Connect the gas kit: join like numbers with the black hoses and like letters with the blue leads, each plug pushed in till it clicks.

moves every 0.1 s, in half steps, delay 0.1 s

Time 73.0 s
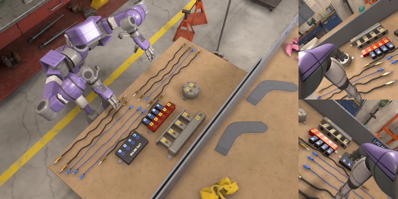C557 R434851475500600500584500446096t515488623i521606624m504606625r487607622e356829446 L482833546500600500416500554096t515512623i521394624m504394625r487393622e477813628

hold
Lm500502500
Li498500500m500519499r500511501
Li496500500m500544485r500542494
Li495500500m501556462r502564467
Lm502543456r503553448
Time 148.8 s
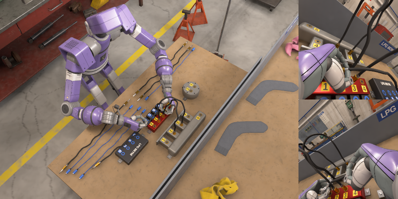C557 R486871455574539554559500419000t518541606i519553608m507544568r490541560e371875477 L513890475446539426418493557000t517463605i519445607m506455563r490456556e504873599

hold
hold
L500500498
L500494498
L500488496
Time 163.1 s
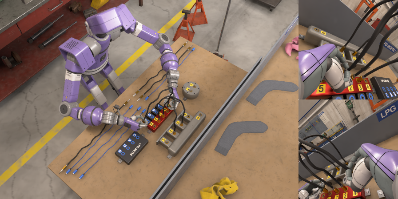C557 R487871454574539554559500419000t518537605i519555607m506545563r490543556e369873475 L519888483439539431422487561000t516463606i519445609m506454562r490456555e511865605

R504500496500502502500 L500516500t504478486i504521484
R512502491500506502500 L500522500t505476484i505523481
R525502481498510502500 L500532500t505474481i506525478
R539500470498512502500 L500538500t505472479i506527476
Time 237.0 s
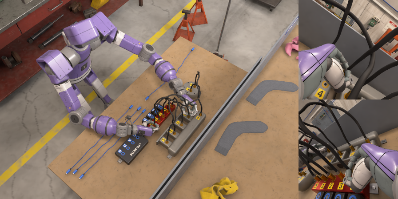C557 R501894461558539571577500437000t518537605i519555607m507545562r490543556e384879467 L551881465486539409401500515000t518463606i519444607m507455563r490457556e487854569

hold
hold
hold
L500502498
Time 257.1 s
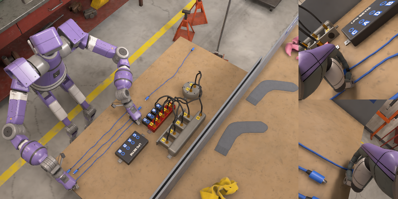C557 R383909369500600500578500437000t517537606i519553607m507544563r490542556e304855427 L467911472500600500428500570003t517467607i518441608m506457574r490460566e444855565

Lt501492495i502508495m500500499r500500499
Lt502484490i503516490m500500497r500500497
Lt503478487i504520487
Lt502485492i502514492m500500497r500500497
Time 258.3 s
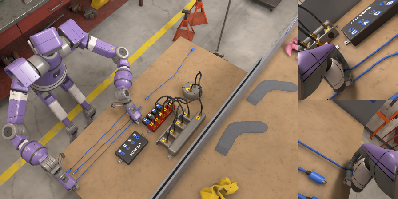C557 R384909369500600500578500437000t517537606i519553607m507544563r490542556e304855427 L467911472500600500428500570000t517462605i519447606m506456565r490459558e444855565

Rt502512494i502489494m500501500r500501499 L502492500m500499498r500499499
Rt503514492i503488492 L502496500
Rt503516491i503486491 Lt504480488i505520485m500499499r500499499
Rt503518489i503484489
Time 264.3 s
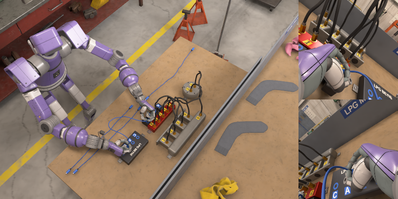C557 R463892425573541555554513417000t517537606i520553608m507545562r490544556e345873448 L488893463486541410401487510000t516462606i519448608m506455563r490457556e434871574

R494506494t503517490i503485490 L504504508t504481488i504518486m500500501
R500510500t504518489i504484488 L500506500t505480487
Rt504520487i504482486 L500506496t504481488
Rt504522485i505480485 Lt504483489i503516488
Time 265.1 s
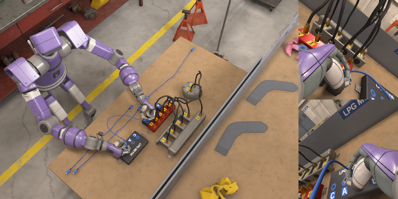C557 R462893424573540554554513417000t517538605i519552607m507545562r490543556e344873447 L488894465486541410401487510000t516461606i520448608m506455564r490458557e434871576

Lt505480487i504519485
hold
Lt505479486i505520484m500500499r500499500
hold
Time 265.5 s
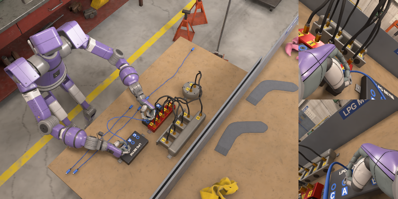C557 R462893423573540554554513417000t517538605i519552607m507545562r490543556e344873447 L488894465486541410401487510000t516461606i519448608m507455564r490458557e434871576

L500492500t505478485i505521483r500499499
L500484500
L502478500
L502482498
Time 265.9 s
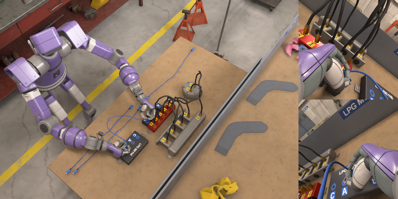C557 R462893424573540554554513417000t517538605i519552607m507545562r490543556e344873447 L488892465486541410401487510000t516461606i519448609m507455563r490457556e434871576

L500490498
hold
L500500500t505477484i505521482m500500499
hold
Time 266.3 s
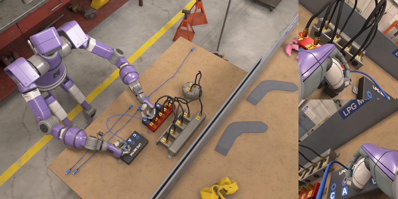C557 R462893423573540554554513417000t517538605i519552607m507545562r490543556e344873447 L488890465486541410401487510000t516461606i519448609m507455563r490457556e434870576

hold
hold
hold
L502500498
hold
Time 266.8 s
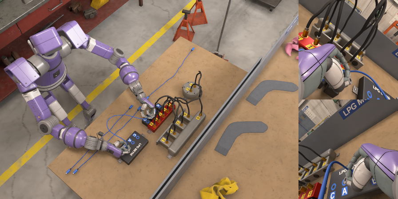C557 R462893423573540554554513417000t517538605i519552607m507545562r490543556e344873447 L488890465486541410401487510000t516461606i519448609m507455563r490457556e434870576

hold
hold
R496518502
R496528502
R494536504
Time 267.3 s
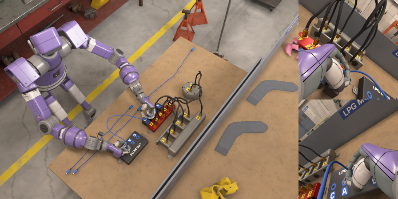C557 R461893424574540554554513417000t517538605i519552607m507545562r490543556e344873447 L489890465486541410401487510000t516461606i519448609m507455563r490457556e435870576

R494540504
R496534502
R496530502
R498516502
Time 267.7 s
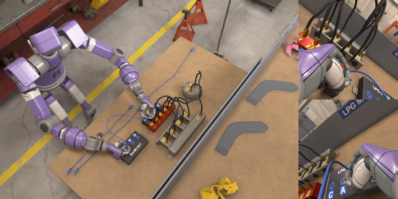C557 R461894424574540554554511417000t517538605i519552607m507545562r490543556e344874448 L488890465486541410401487510000t516461606i519448609m507455563r490457556e435870576

R500502500
R500500500
hold
hold
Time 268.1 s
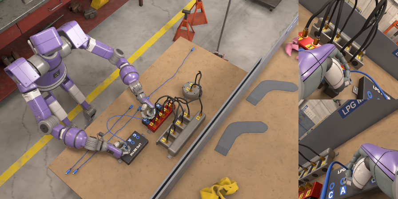C557 R461894423573541554554513417000t517538605i519552607m507545562r490543556e344874447 L489890465486541410401487510000t516461606i519448609m507455563r490457556e435870576

hold
hold
R500500500i505481485 L500500500500500498500
R500500500496500498500t503515491i503488491m500499503r500499502 L500500500500500496500
R500500500492500496500t501501498i500503498m500499504r500499505 L498498500498500492500
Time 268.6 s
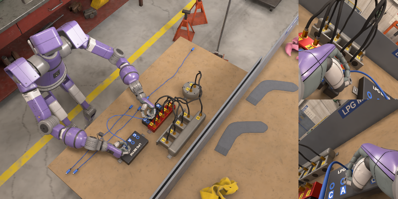C557 R461894423573541555554513417000t517538606i519552607m507545562r490543556e344874447 L489890465486541410401488510000t516461606i519448609m507455563r490457556e435870576

R498500500490500494500t500489501i498514500m500497508r500498509 L498496500498500490500
R496498496490500494500t500487502i498516500m499499509r500498508 L500494500499500488500
R492494494490500494500t500486503i498515501r500499505 L500494500499500488500
R486492491492500494500t500495500i499506500m500501504r500500502 L492496502500498492500
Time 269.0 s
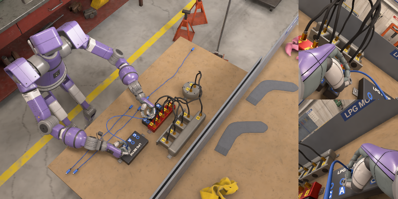C557 R461894423575541552555506417008t517530606i518563607m507543570r490541564e343875448 L489889465489541409401495510000t516461606i519448609m507455563r490457556e433872576

R482490489494500496500i500500501r500500501 L482500505504494494500
R482490489i500498500m500500501 L467504513510488496500
R486492491 L455506520516484499500
R492496496 L451506530524484499500e477518517
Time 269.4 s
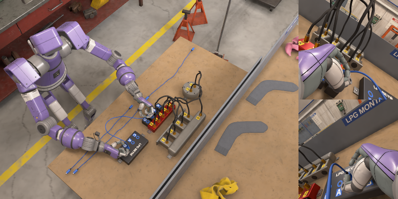C557 R458892421576541550555500416016t517525606i517569608m506543574r490540566e339875447 L485889466495545411400500506000t516461606i519448609m507455563r490457556e429876577

L452502538530488499500e495502522
L468496543534494499500
L482494545538502502500
L498492550538508502500
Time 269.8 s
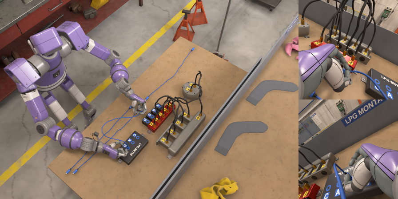C557 R457892420576541550555500416016t517525606i517568607m506543574r490540566e338876446 L476890474503562422400500496000t516461606i519448609m507455563r490457556e426878581

L510496552538512500500
L520498553536516500500
L528502551534520499500
L536506550532522497500
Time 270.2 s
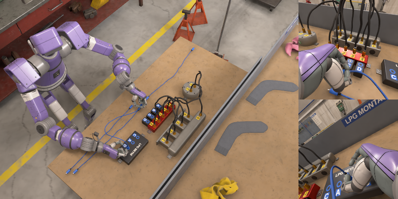C557 R457891420576541550555500416016t517525606i517568607m506543574r490540566e338876446 L477889486498581441400501504000t516461606i519448609m507455563r490457556e433869587

L542508550530524497500
L544512550528524495500
L546514548528524493500
L546518546526524493500
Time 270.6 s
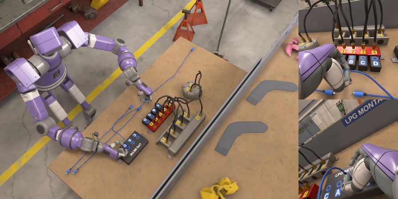C557 R457892420576541550555500416016t517525606i517568607m506543574r490540566e338876446 L485892498492592462402500522000t516461606i519448609m507455563r490457556e438861592

L548522546526526491500
L550526544526526489500e512474507
L550528542525526489500
L544528536523524489500
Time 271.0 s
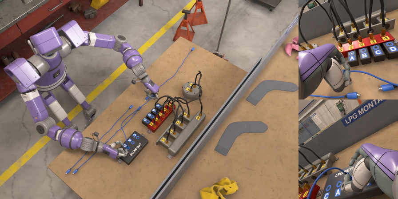C557 R457892420576541550555500416016t517525606i517568607m506543574r490540566e338876446 L496897509493598483408500540000t516461606i519448609m507455563r490457556e441855593

L539528532521522489500
L527522523514516491500
L517514515508510494500
L510508508504506496500
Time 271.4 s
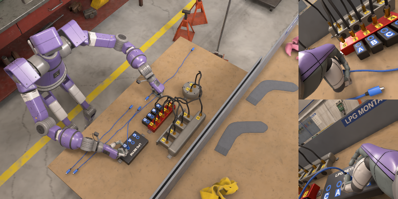C557 R457892420576541550555500416016t517525606i517568607m506543574r490540566e338876446 L504902516498600498416500554000t516461606i519448609m507455563r490457556e442853593

hold
hold
hold
L498508500
L498520500
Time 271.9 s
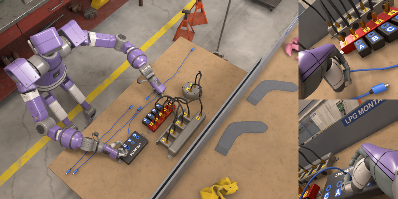C557 R457892420576541550555500416016t517525606i517568607m506543574r490540566e338876446 L505903517500600500417500556000t516461606i519448609m507455563r490457556e442853593

L500532498
L500534498t505478484
L500524500t504485490i503513488m500500503r500501502
L500512502t502499498i500498496m500501506r500501505
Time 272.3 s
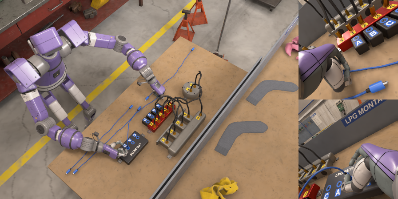C557 R457892420576541550555500416016t517525606i517568607m506543574r490540566e338876446 L505909517500600500417500556000t516461606i519448609m507455563r490457556e441856592

Lt501511500i498486499m500501510r500504508
L500500500t502513501i498485500m500501508r500502507
Lt501515502i498486501r500501505
L500496498t500506501i499495501m500500502
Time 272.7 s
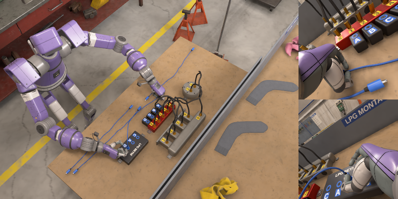C557 R457892420576541550555500416016t517525606i517568607m506543574r490540566e338876446 L505910517500600500417500556007t517469606i518437607m507457572r490460563e441856592

L500488500t500501500m500500502
L502478500t500498500i500502500r500500501
L504462502
L508446504
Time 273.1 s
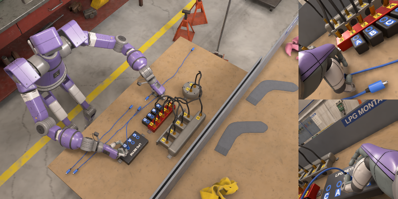C557 R457892420576541550555500416016t517525606i517568607m506543574r490540566e338876446 L505908517500600500417500556015t517474607i517432608m507457574r490460566e441855592

L514432511
L519428515
L517440513
L514456509
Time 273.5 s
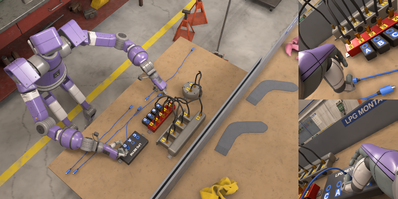C557 R457892420576541550555500416016t517525606i517568607m506543574r490540566e338876446 L508895519500600500417500556013t517473607i517433608m507457575r490460566e443850593

L508478504
hold
hold
hold
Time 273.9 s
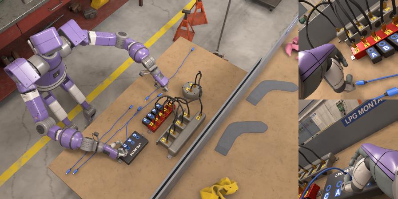C557 R457892420576541550555500416016t517525606i517568607m506543574r490540566e338876446 L510889520500600500417500556013t517473607i517433608m507457575r490460566e444848593

L494516500500512500500
L488534499500524500500t500495498i501506498m500500498r500500499
L486546501500530500500t500499500i500502500m499500500r500500499
L486550501500530500500t500496498i501505498m500500499
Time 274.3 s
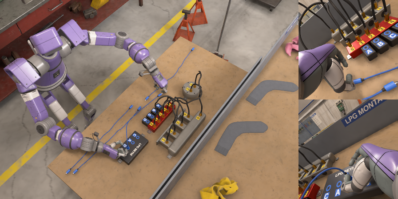C557 R457892420576541550555500416016t517525606i517568607m506543574r490540566e338876446 L508893520500600500424500565010t517471606i518436607m507457574r490460566e444849594

L486556499500530500500t501489495i502511495m500500498r500500498e494510504
L488558499500526500500t500499500i500502500m500499500r500500501
L492554500500516500500t500503502i499496502m500500501
L496544500t499504504i499498504
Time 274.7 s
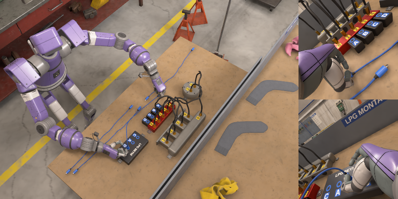C557 R457892420576541550555500416016t517525606i517568607m506543574r490540566e338875446 L506905520500600500439500579001t518465604i519442605m506456573r490460565e442852595

L498528500t500498502i500503502m500500501
L500518500500500500500t500496500i500505500
L500508500t500495500i501505500
L500504500t500500499i500501499
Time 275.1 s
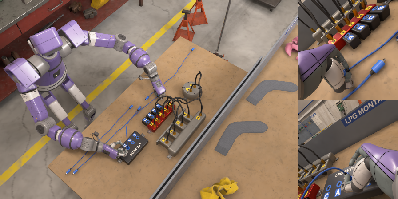C557 R457892420576541550555500416016t517525606i517568607m506543574r490540566e338875446 L506911520500600500440500580002t517466607i518442608m506457574r490460566e441854594

Lt501493496i502508496m500500499r500500498
Lt502485490i503515490m500500497r500500497
Lt503479487i504519487
Lm500500497r500500497
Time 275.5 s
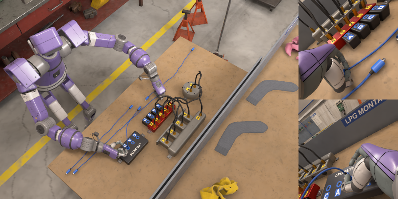C557 R457892420576541550555500416016t517525606i517568607m506543574r490540566e338875446 L505911520500600500440500580000t518462604i520447605m506457572r490460564e441854594

L500494500i503517489m500500497r500500497
L500490500t503481489m500500497
Lm500500497r500500497
Lt503480488i504518488m500500497
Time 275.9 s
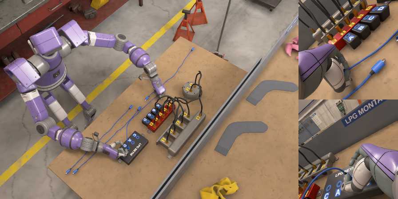C557 R457892420576541550555500416016t517525606i517568607m506543574r490540566e338875446 L505910520500600500440500580000t518461605i519447606m506456569r490460561e441854594

Lt503480487i504519487m500500497r500499497
hold
Lm500500497r500499498
Rt500502500i500498500 L500498500
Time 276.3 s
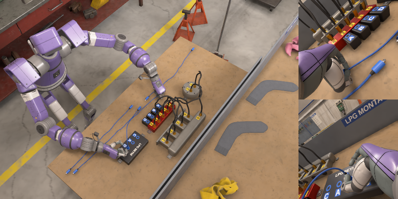C557 R457892420576541550555500416016t517525606i517568607m506543574r490540566e338875446 L505910520500600500440500580000t517461605i519447607m507456566r490459558e441854594

Rt500501500 L500494500498500502500m500499498r500499498
Rt501509498i502491497m500500498r500500498 L500486500498500504500
Rt500503500i500497500m500501500r500500501 L500476500494500508500
Rt501506498i501494498m500500499r500500499 L500470500489500512500
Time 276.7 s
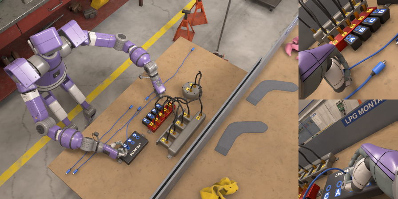C557 R457892420576541550555500416009t517530605i518563606m506543573r490540565e338875446 L505908520498600499440500580000t517461605i519447607m507456563r490458556e442853594

Rt500497501i499502502m500500501r500500501 L500464500485500519500
Rt500502499i500496499r500500499 L500462496483498525500
R500498500t500498501i500503501r500500501 L497464484481496525500
R500494502t500499501i500502501 L493470474479490525500
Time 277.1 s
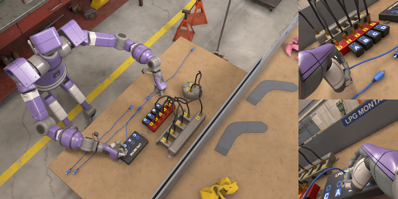C557 R457892420576541550555500416006t518531605i518562607m506543573r490540565e338875446 L505900519483598487439500579000t517461605i519447607m507455563r490458556e443852593

R500490504 L490474462479484523500
R500488506e494498496 L486480451481480521500
R500486508500502500500e494500496 L481484441481478519500
R500486508 L481486439481476519500
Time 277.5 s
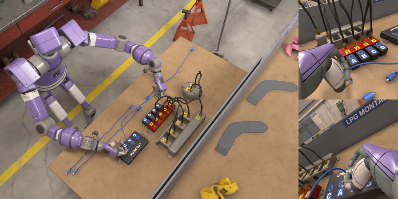C557 R457889421576541550555500416009t518530606i518564608m506543574r490540566e338875446 L502895509470591470430500571000t517461605i519447607m507455563r490458556e443853590

R500486508 L481486439479476519500
R500486508 L483486439477476517500e496512492
R500486510 L481488439477476515500e494514494
R500486508500502500500 L481490441477476513500
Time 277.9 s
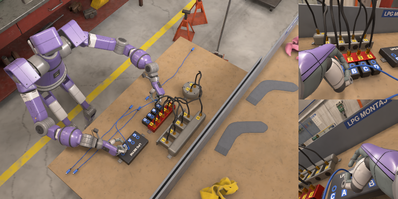C557 R457886423577541549554500416009t518530606i518564608m506543574r490540566e337876446 L497891495465580450418500557000t517461605i519447607m507455563r490458556e442856587

R500484508 L481494439477476513500
R500486508 L479496437475474513500
R500486508502502498500 L481498439474474511500
R500486508 L481502439474476511500
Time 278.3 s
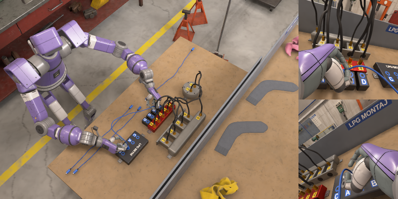C557 R457883425577541548553500415009t518530606i518564608m506543574r490540566e337877447 L493889481469566432409500541000t517461605i519447607m507455563r490458556e440861584

R500486508 L481504439474476511500
R500486508 L481504439474476509500
R500488508500502500500 L482506443476478507500
R500490506 L486506453480480505500
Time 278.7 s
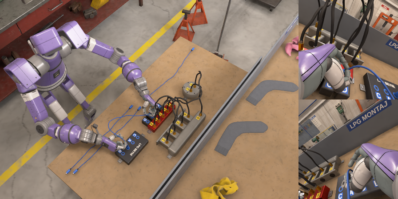C557 R457880427578540548552500415009t518530606i518564608m506543574r490540566e337877447 L490889467479549416403500525000t517461605i519447607m507455563r490458556e435870578

R500494504 L491506470486486503500
R500494502 L493504482492492502500
L496500492496494500500
hold
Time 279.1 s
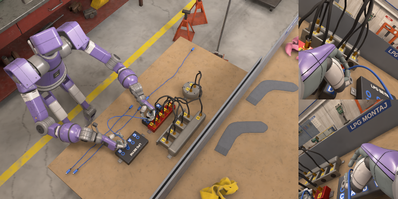C557 R457879427578540547552500414009t518530606i518564608m506543574r490540566e337878448 L488890461485541410401500516000t517461605i519447607m507455563r490458556e428877570

hold
hold
L500510496501496514500
L500520494503490524500
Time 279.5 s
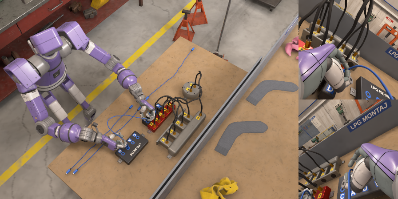C557 R457879427578540547552500414009t518530606i518564608m506543574r490540566e337878448 L488890461486541410401499515000t517461605i519447607m507455563r490458556e427878570

L500518496503492518500
L500514500
L500508500
L500506502
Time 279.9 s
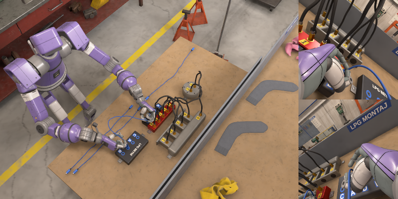C557 R457879427578540547552500414009t518530606i518564608m506543574r490540566e337878448 L488893460486540410401488510000t517461605i519447607m507455563r490458556e426879567

L502504510
L503502518
L505502522
L503504520
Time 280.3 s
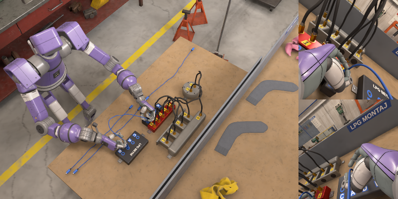C557 R457879427578540547552500414009t518530606i518564608m506543574r490540566e337878448 L488893462486540410401488510000t517461605i519447607m507455563r490458556e426879568

L501508512
L502514504
hold
hold
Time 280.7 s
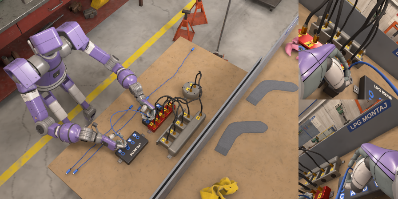C557 R456878427578540547552500414009t518530606i518564608m506543574r490540566e337878448 L488893464486540409401488510000t518461605i519447607m507455563r490458556e426879570

hold
hold
hold
hold
